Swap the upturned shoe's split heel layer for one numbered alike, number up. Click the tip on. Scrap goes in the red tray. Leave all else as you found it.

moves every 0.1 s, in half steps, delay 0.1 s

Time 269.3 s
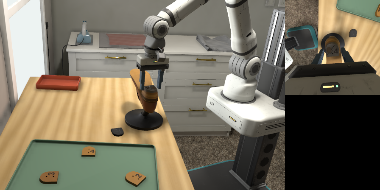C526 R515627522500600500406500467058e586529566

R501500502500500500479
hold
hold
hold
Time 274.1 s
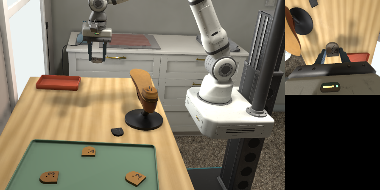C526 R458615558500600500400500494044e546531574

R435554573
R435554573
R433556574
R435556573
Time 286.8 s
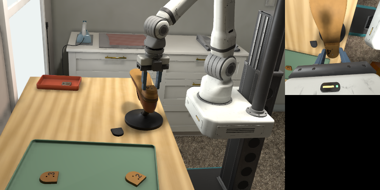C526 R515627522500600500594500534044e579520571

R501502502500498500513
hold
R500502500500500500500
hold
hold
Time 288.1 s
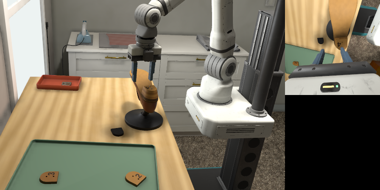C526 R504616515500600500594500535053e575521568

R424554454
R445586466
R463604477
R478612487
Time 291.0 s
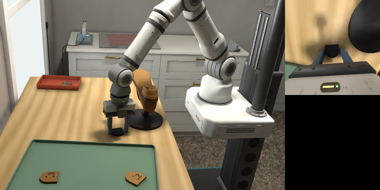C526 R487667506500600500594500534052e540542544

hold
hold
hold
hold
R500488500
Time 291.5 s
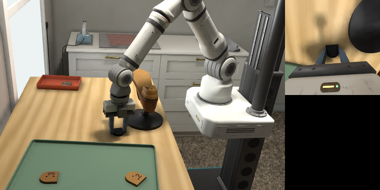C526 R487667506500600500594500534040e540542544

R500474500
R500456500
R501442502
R504422502
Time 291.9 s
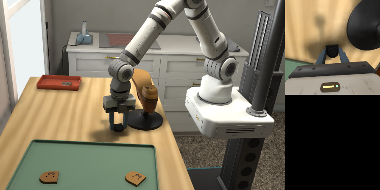C526 R486661506500600500594500534040e543540546

R504406502
R508396504
R509394506
R516394508
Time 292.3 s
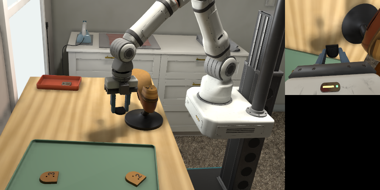C526 R488641506500600500594500534040e551534551

R522398513
R534404519
R547414527500498500500
R567444537
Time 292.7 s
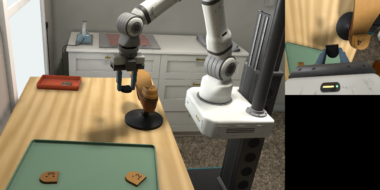C526 R493621509500600500594500534040e561527559

R582476547
R583502548
R575516541
R554526530
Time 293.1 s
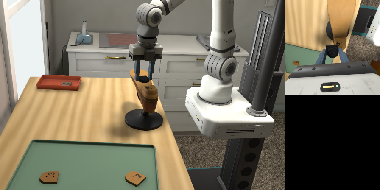C526 R509616518499600500594501535040e576521569

R530528517502498499500
R510524507
R504518502
hold
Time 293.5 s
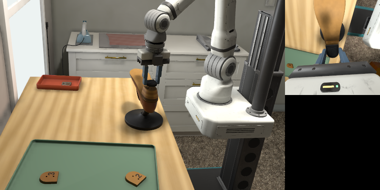C526 R515622522500600501593500536040e581520572

hold
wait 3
R499502498
R497506500
R497510500
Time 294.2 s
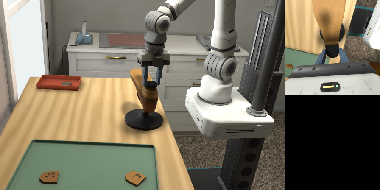C526 R515622522500600501593500536042e580520572

R498510501
R500508500
R500506500
R500504500
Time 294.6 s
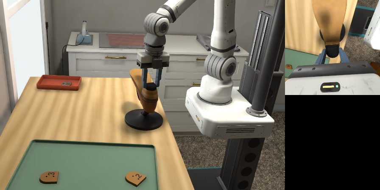C526 R515624522500600501594500535042e579520571

hold
hold
R500500500500502500510
R500500500500502500508
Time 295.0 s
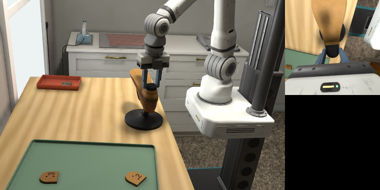C526 R515625522500600500594500535042e579520571

hold
hold
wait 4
R500494500
R500488500
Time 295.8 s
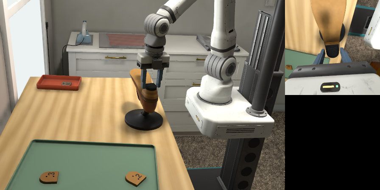C526 R515625522500600501594500535050e579520571

R500484500500498500500
R500486500
R500492500
hold
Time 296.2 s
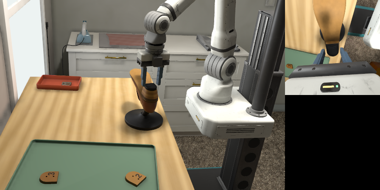C526 R515622522500600500594500535050e580520572

hold
R500500500500500500473
hold
hold
hold
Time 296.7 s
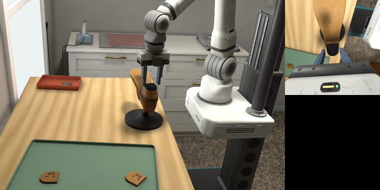C526 R515622522500600500593500535043e580520572

hold
hold
R500502500
R500508500
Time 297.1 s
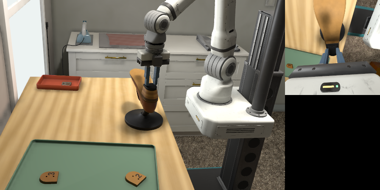C526 R515622522500600501593500535023e580520572

R500514500
R500518500
R500522500
R500530500
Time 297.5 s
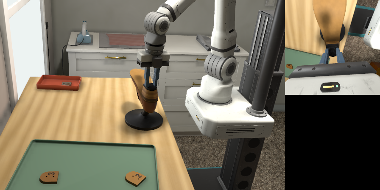C526 R515623522500600500593500535023e580520571

R501534502
hold
R500532500
hold
hold
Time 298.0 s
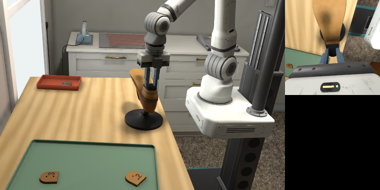C526 R515623522499600500594501535023e579520571

R500526500
R500518500
R500504500
R500486500500500500540
R500456500
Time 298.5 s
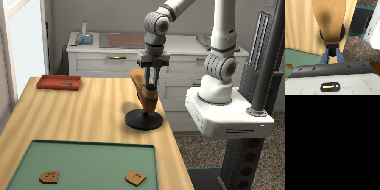C526 R515623522500600501594500535023e580520571

R501428502
R501414502
R500416500
R500434500
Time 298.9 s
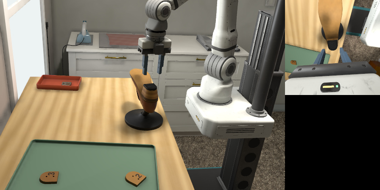C526 R515607522500600500593500536057e585519576

R500458500
R500480500
hold
hold
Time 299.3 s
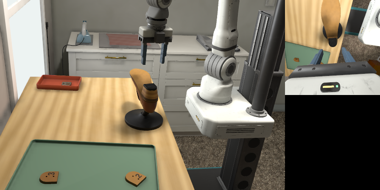C526 R515601522500600500593500536063e587519577

hold
hold
hold
hold
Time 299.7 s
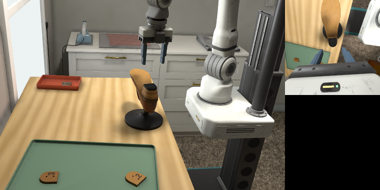C526 R515601522500600500593500536063e586519577

hold
hold
hold
hold
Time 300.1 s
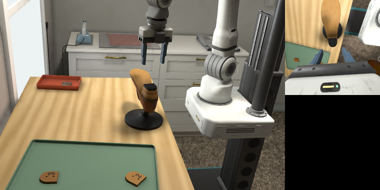C526 R515601522500600500593500536063e587519577

done
